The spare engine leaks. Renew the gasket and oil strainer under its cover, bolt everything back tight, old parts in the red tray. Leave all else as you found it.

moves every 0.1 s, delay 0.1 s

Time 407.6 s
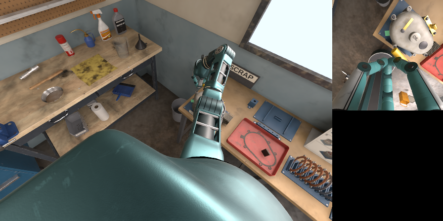C559 R549652383500600499577499437000t500493654i507504653m493504654e537603312

R538499493i495497497
R534500480t500506497
R522500472
R511501467
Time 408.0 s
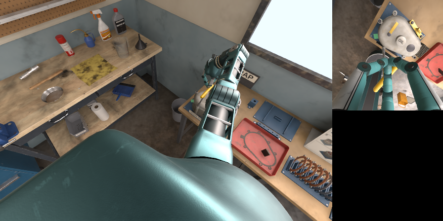C559 R563651382500600500577500437000t500493654i507504653m494504654e546595312

R496501464
R481500464t500505497
R466501474m506496496
R458501489
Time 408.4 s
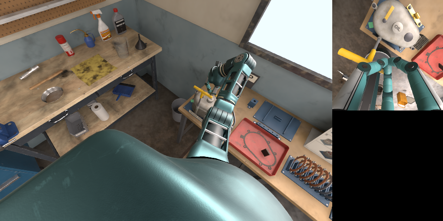C559 R562652368500600501577500437000t500493654i507504653m494504654e543614302

R458501509
R464500525
R480500538m506497497
R497500543t500504497
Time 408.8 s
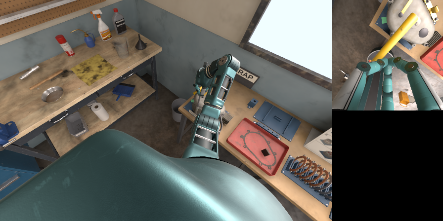C559 R546652370500600500577500437000t500493653i507504653m493504653e535619303

R514500536
R525499526
R532500516
R537499502
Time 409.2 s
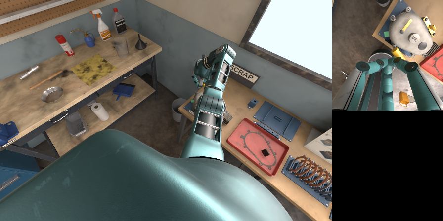C559 R550652384500600499577499437000t500492653i507504653m493504653e538602313

R538500488m505497497
R530500477
R519501470
R505501465
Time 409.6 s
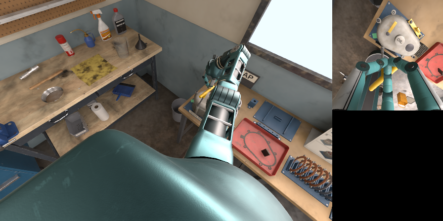C559 R564652381500600500577500437000t500492653i507504653m494504653e546596312

R490501462
R475500467
R462501479
R456500496
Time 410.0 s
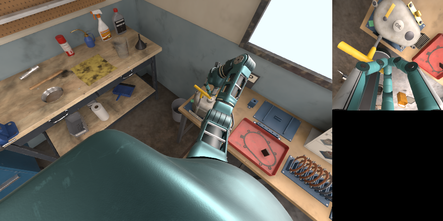C559 R561652367500600501577500437000t500492653i507504653m493504653e543615301

R459501515t500508496i491495494m510494494
R471500531t500520488i477487482m524486481
R487500541t500530478i465480467m536479465
R504500540t500534474i462478460m539477458
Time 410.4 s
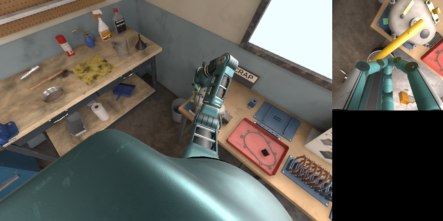C559 R546652371500600500577500437000t500493652i506504652m494503653e535618304

R518500531t500533475i463479462m539478459
R526500523
R534499510t500532476i464479463m537478461
R540499497t500526481i470483472m532482470
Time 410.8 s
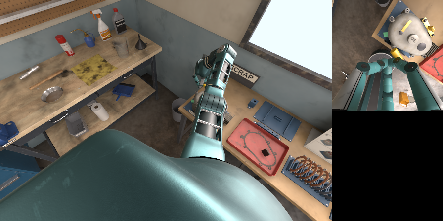C559 R551652385500600499577500437000t500494652i505503651m495503652e539600313

R536501484t500520486i476486480m526485478
R525501475t500514491i484491487m518489486
R514502468t500507495i492495494m510494493
R500500465t500501499i499500499m503499498
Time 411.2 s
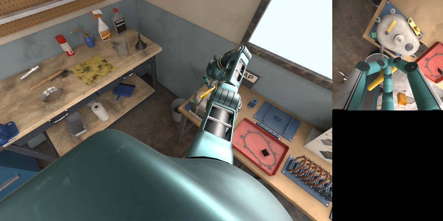C559 R564652380500600500577500437000t500494652i506503652m495503652e546598311

R486500463
R470501470m503498498
R460501483m503498498
R457500503
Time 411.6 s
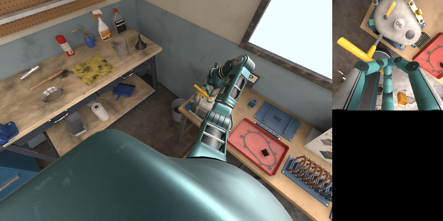C559 R560652366500600501577500436000t500492652i507504652m493504653e542617301

R461500520
R475500535
R491501542
R509500538
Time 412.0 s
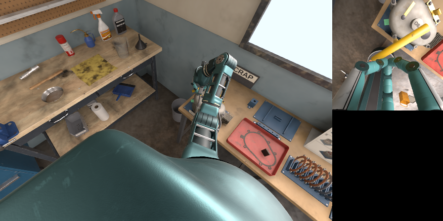C559 R545652373500600500577500437000t500492652i507504652m493504653e535617304

R521500530
R530499519t500503498
R538499506
R540500492
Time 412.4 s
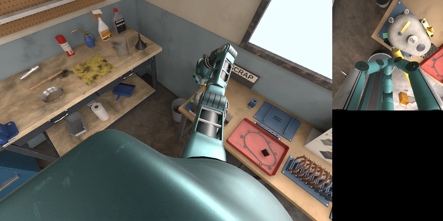C559 R552652385500600499577500437000t500492652i507504652m493504653e539599314

R532501479i497498498
R522501471
R507501465t500496500i502501501m497502501
R494500462t500499500i499500501m499500500
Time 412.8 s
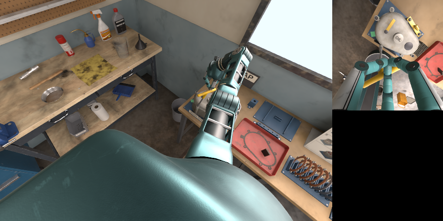C559 R565652378500600500577500437000t500492652i507504652m493504652e546600310

R482501466t500499500
R475500476i497498500m501499500
R479500487
R489501495t500501501m502499501
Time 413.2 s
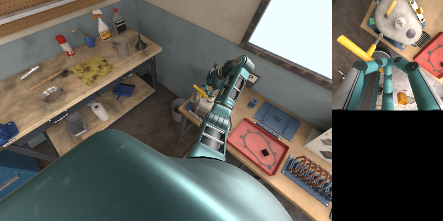C559 R560652366500600501577500437001t500490652i507504653m492504653e542617300

Rm502499500
Rt500502501
Rt500503500i497498499
Rt500508495i487492492m513492491
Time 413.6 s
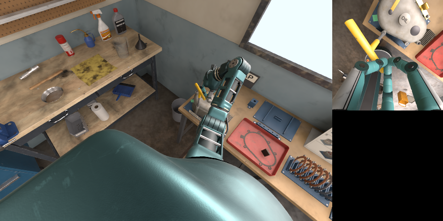C559 R557652364500600500577500437001t500491653i507504653m492504654e540619299

Rt500520486i472484477m529483477
R496499500t500530476i461478460m539477460
R490499500t500530477i461478459m539477459
R490495500t500527480i464479464m536479464
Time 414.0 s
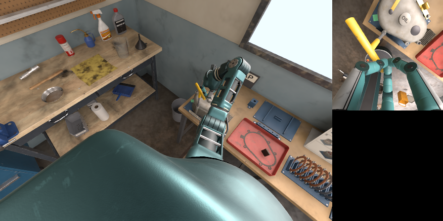C559 R557652364500600500577500437000t500494651i505503652m495503652e540619299

R496486500t500521485i470483473m530482473
R503483508501492498500t500514489i477487479m523486479
R508487522503481495500t500490499i502501495m498501495
R509492534504473494500t500465502i529517501m470517501
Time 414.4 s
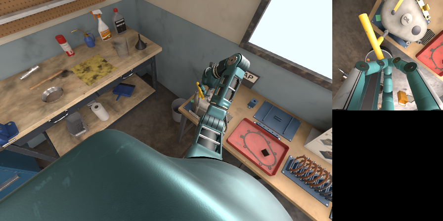C559 R555648365501600501580499440000t500494650i505503652m495503652e540617301

R510494538505470493500t500460503i536521502m463521502
R507496528504477495500t500466502i534520503m466520503
R503498512502489497500t500485500i519511500m482511500
Ri507504499
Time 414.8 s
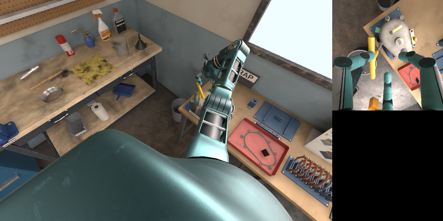C559 R559645378508599508596494473067t500456653i535520653m464521653e542601311

Rm499501500
hold
Rt500501500i499500500
R501501501
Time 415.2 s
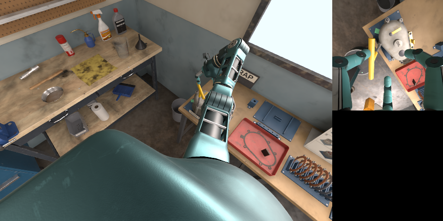C559 R559645379509599509597493475081t500451653i542524652m458524653e542600312

R501501501
Rt500501500i499499500m501499499
hold
hold
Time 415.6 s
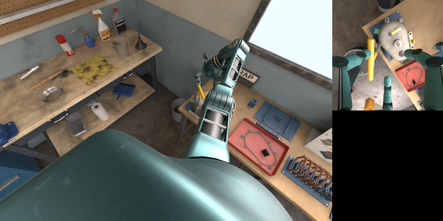C559 R559645379509599508597493475079t500452653i542524652m458524653e542600312

R500500500
R498501500500501500500
R490502498500506501500
R483504496500510501500
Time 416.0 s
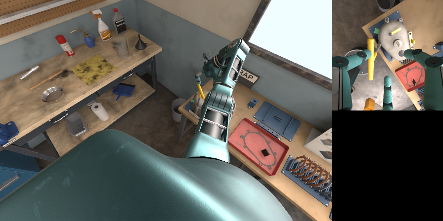C559 R559645379509599509596493474078t500452653i541524652m459523652e542600312

R487511496500508500500
R494517498
R500520500
R503518501500503500500
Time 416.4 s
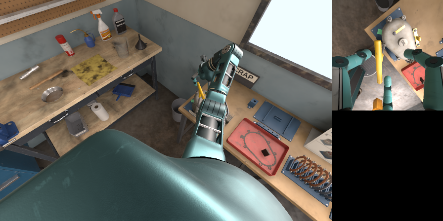C559 R554649378510599508593494465078t500452653i541524652m459523652e539607309

R513511500500514500500
R520503499500526500500
R516499497501532500500
R506499495501532500500
